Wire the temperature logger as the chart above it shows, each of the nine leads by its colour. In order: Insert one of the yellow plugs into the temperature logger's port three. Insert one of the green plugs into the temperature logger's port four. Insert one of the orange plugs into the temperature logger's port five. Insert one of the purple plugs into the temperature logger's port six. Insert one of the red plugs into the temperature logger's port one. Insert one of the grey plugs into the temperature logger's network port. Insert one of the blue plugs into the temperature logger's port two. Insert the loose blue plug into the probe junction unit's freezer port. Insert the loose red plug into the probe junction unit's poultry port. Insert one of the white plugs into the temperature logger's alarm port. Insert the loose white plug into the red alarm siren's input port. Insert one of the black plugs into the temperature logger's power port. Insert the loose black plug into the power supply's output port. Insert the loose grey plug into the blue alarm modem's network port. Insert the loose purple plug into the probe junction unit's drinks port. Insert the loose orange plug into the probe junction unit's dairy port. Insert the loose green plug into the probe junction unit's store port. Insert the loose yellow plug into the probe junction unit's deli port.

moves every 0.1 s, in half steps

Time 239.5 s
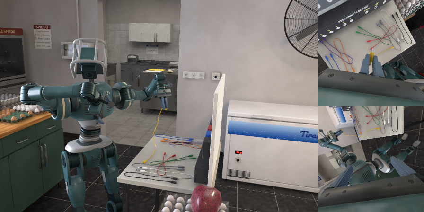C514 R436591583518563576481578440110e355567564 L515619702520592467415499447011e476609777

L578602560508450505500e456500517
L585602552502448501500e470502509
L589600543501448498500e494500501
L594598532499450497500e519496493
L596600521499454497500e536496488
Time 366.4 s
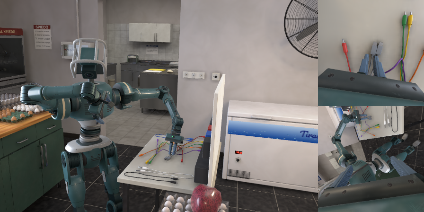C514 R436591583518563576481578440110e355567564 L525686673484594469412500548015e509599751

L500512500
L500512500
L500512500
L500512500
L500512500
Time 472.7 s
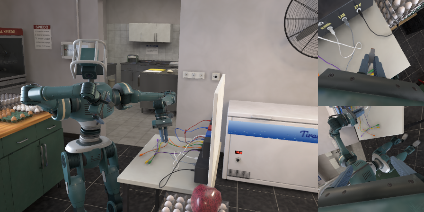C514 R436591583518563576481578440110e355568564 L511648635517594470413500452015e521601724

L590456479499432497500
L599466471500432500500
L605486463500438500500
L609504461499446497500
L611514460499458497500e501498439
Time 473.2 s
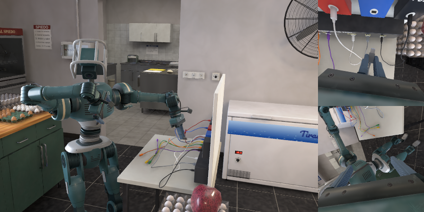C514 R436591583518563576481578440110e355567564 L540640627532594486460500408015e523600709

L604514464499472497500
L581510474499488497500
L556508484
L530504491
L511502498500500500500
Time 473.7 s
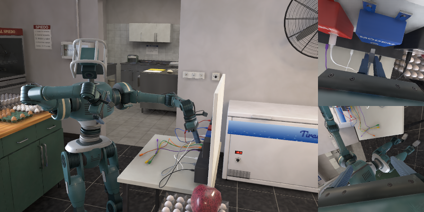C514 R436591583518563576481578440110e355567564 L558642621534594490472500404015e522600699

L503500499
hold
hold
hold
L501500498
L507502497
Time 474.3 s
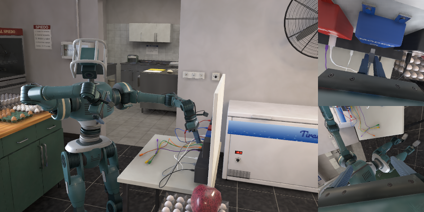C514 R436591583518563576481578440110e355567564 L559642620534594491472500404015e522600698

L509502497499502497500
L512502496
L512500496
L511500498
L511500498
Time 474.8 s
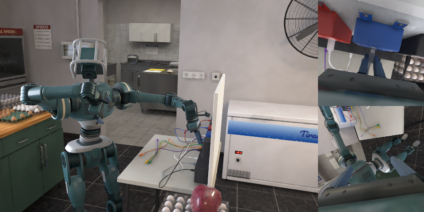C514 R435591583518563576481578440110e355567564 L561642619534593490471500404015e522600697

L514500497
L519500496498498496500
L525500495
L529500492497498493500
L534500491497498491500
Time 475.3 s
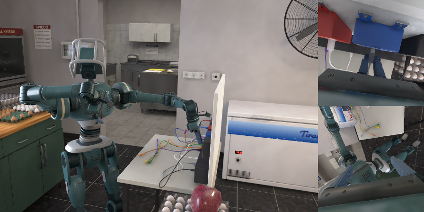C514 R435591584518563576481578440110e355567564 L561642619533594491471501404015e522600696

L540500490496500488500
L545500489494500487500
L507508497499498502500
L507508497499498502500
hold
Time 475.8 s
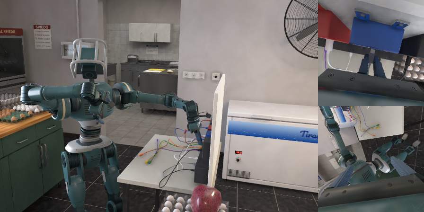C514 R436591583518563576481578440110e355567564 L561643619532595492471501404015e522601695

hold
hold
hold
L499498502502500504500
L490498505505502508500
L485500505
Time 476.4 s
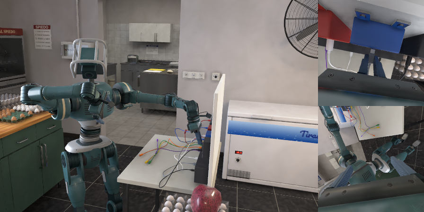C514 R436591583518563576481578440110e355567564 L561643619530595493471502404015e522600695

hold
hold
hold
hold
L502498501499498497500
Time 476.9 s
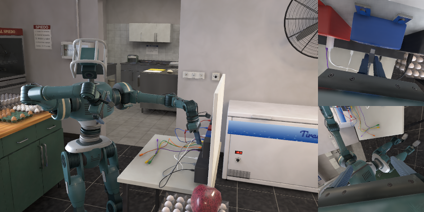C514 R436591583518563576481578440110e355567564 L560643620529596493470502405015e522601695

L506496502498496489500
L509496501496496488500
L510498499
L511498498499500497500
L512500496
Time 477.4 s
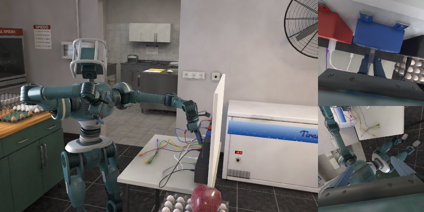C514 R436591583518563576481578440110e355567564 L562643620535593492472502404015e522601696

L512500496
L514500497
L517500496499500497500
L503502499500500500500
L503502499499500497500
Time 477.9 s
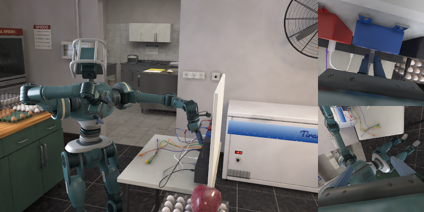C514 R436591583518563576481578440110e355567564 L562642619534594493473502404015e522601695

hold
hold
hold
hold
L521500497499500497500
L536500492499500494500
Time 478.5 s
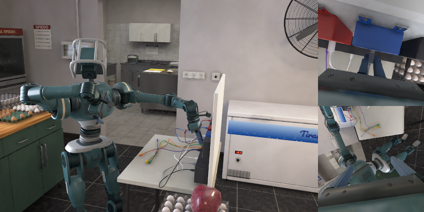C514 R435591584518563576481578440110e355567564 L564643619535593492472502404015e522601695

L544500490497500491500
L539498492496500488500
L524500496498500492500
L513500499498500496500
L506500502498500499500
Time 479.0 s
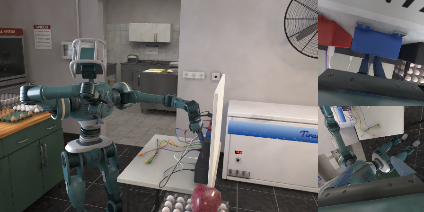C514 R435591584518563576481578440110e355567564 L565643619535593492472502404015e521601694

L501500503500500500500
hold
L499500502
hold
L501500503502500501500
hold
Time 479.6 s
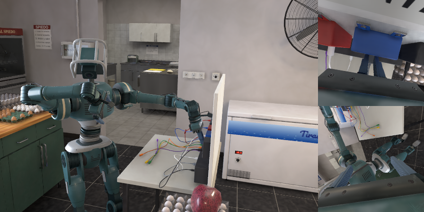C514 R436591583518563576481578440110e355567564 L565643619534594492472502404015e522601694

hold
L499500502500498500511
hold
hold
hold
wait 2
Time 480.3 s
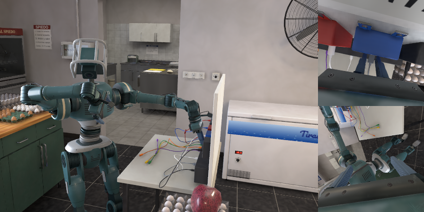C514 R436591583518563576481578440110e355567564 L565643619534594493473503404026e522601694

hold
L485486505
L466474509
L435468520500490500500
L408474529500480500495
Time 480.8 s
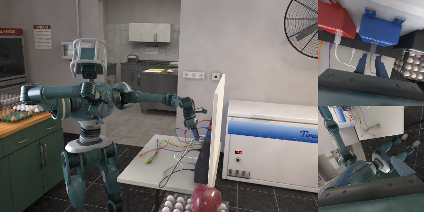C514 R436591583518563576481578440110e355567564 L555637622535594494477502403026e522600697

L393486541500472500500e503498535
L392500554502466501500e502502537
L408512576502462501500e501504546
L427522596499458502500e499508561
L446532610499454502500e495510578
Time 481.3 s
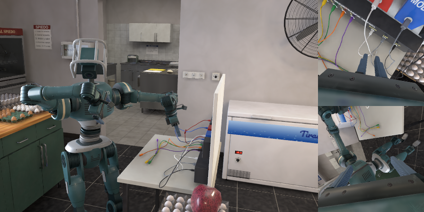C514 R436591583518563576481578440110e355567564 L532639638535593503506502400021e523601710

L460536617501450503500
L466538619502448501500
L468536620500448500500
L467536621500446500500
L468536620500446500500
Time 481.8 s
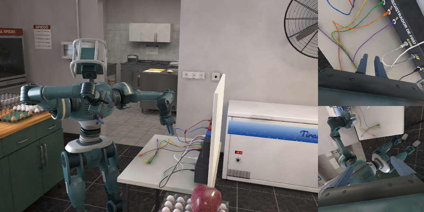C514 R436591583518563576481578440110e355567564 L522649672529594519554501416021e518601734

L469538618502446501500
L471536619502446501500
L475536617500446500500
L477536614500448500500
L481536614500450500500e426458581
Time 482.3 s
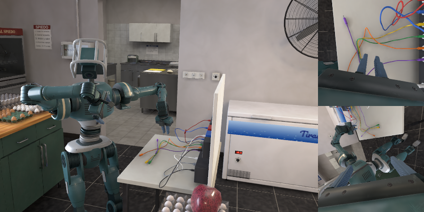C514 R436591583518563576481578440110e355567564 L516659704516594531587501451021e504593758

L483534615500454500500
L481534618500456500500
L474534619500460500500
L463536617500462500500e413454544
L455542614500466500500e415460536
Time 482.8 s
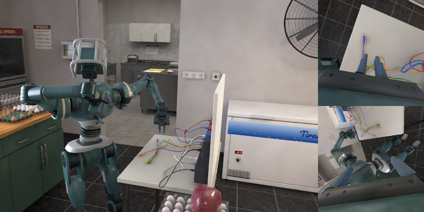C514 R436591583518563576481578440110e355567564 L510668732504594534599501485021e481580774

L456554598500474500500e442472520
L464566579501480498500e473488509
L479562548e503504499
L491548521500496500500e517512496
L498526506e514510497
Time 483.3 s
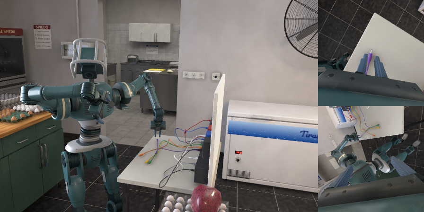C514 R436591583518563576481578440110e355567564 L502684750499594534600500501021e475578777

L500510500
hold
hold
hold
L501502498
L500506496500502500500
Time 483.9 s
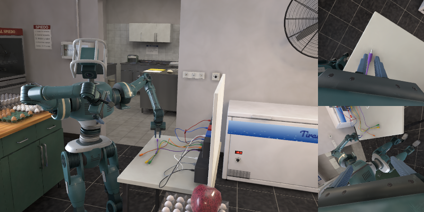C514 R436591583518563576481578440110e355567564 L502685750500594534600500500021e476579776

L500508493
L499506490
L499506490500502500500
L499508494
L499510497
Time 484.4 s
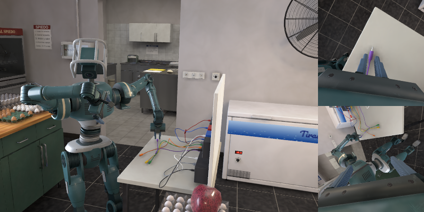C514 R436591583518563576481578440110e355567564 L502687748500594534600500499021e478580776

L500512500
L500512500
L500512500
L500512500
L500512500
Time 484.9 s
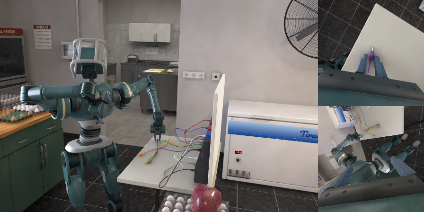C514 R436591583518563576481578440110e355567564 L502690748500594534600500499021e481582775

L500512500
L500510500
L500510500
L500500500
hold
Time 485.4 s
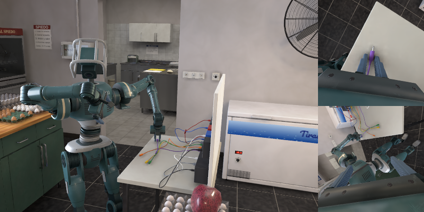C514 R436591583518563576481578440110e355567564 L502691747500594534600500499021e482582774

hold
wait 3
L499500502500500500479
hold
hold
hold
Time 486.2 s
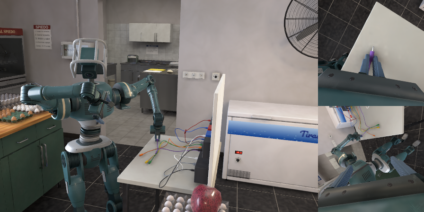C514 R436591583518563576481578440110e355567564 L502691748500594534600500499011e482582774

hold
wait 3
L501478498
L505452496500502500500
L515422488500512500500
L530400479500524500500
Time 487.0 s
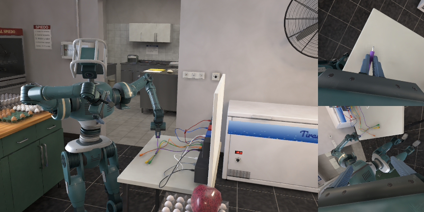C514 R436591583518563576481578440110e355567564 L503682747502594534600500495011e476578776

L548388469500538500500e456472510
L561388461500550500500e470484507
L565390454500560500500e482490503
L563392450500566500500e490492501
L551400447500568500500e493496500
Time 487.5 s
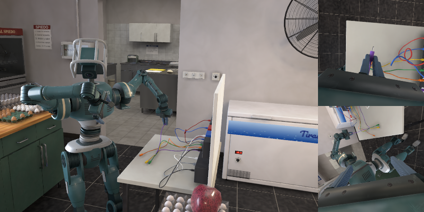C514 R436591583518563576481578440110e355567564 L518652736517594530587500451011e469573778

L545408445500570500500e500504500
L546428439499572502500
L555450433499572502500
L566480431500572500500
L580500428500572500500
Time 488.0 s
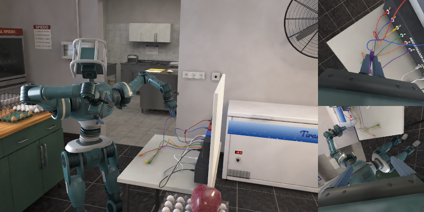C514 R436591583518563576481578440110e355567564 L530635722530594516546500411011e475575776

L595512433498568499500
L608518439498566499500
L619522453500560500500
L620522465500550500500
L620518473498538499500
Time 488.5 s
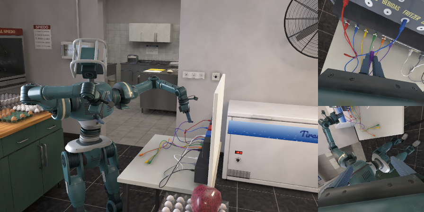C514 R436591583518563576481578440110e355567564 L560640705533594495484500401011e494584766

L613514475499526497500
L587510480501512498500
L560506484
L530502493
L513500499
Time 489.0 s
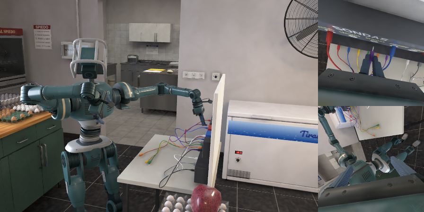C514 R436591583518563576481578440110e355567564 L580642700533594491472500404011e506592756

hold
hold
L500500500
hold
hold
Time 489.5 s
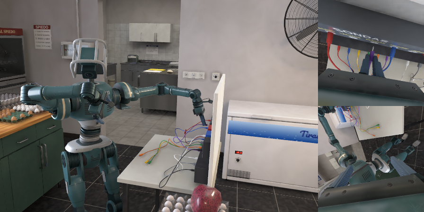C514 R436591583518563576481578440110e355567564 L580642700533594491473500404011e506593756

hold
hold
hold
hold
hold
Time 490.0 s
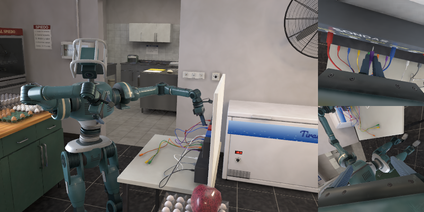C514 R436591583518563576481578440110e355567564 L580642700533594491473500404011e506593756

hold
hold
hold
L501500498
L506502499498502499500
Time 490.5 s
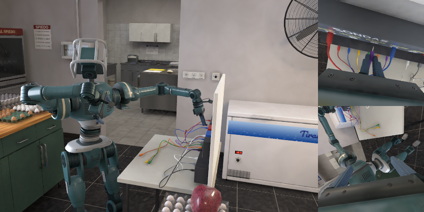C514 R436591583518563576481578440110e355567564 L580642700533594491473500404011e506593755

L509502497
L511502498
L512502496
L512500496501500498500
L511500498
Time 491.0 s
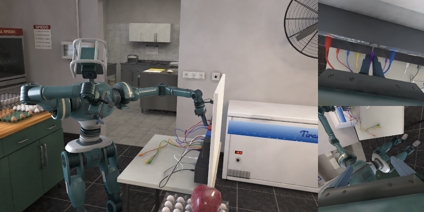C514 R436591583518563576481578440110e355567564 L583643699534594490472500404011e507594754

L511500498
L512500496498500499500
L513500494
L515500495498500496500
L518500495499500494500
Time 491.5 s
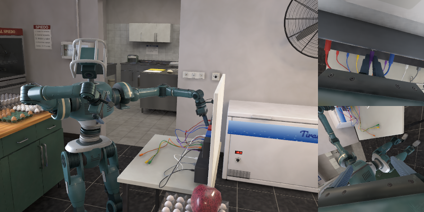C514 R435591584518563576481578440110e355567564 L585643699534594490472500404011e509595752

L518500495499500494500
L520498494499500494500
L522498492497500493500
L527498491497500491500
L523498494
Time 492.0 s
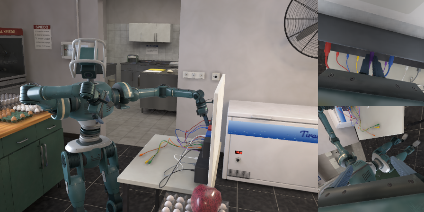C514 R435591584518563576481578440110e355567564 L586643699534593490472500404011e509596751

L518498495497500493500
L514500497498500496500
L509500497498500499500
L504500498
L504500498498500499500
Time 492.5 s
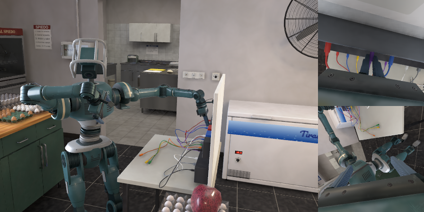C514 R435591583518563576481578440110e355567564 L586643699534593490472500404011e509596751

hold
L504500498
hold
L500500500500500500500
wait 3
L500500500500500500512
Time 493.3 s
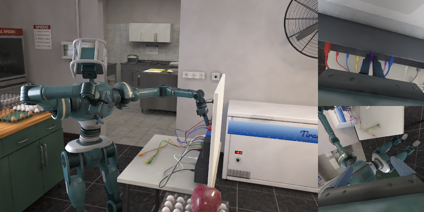C514 R436591583518563576481578440110e355567564 L586643699534593490472500404011e509595752

hold
hold
hold
hold
hold
L486486503
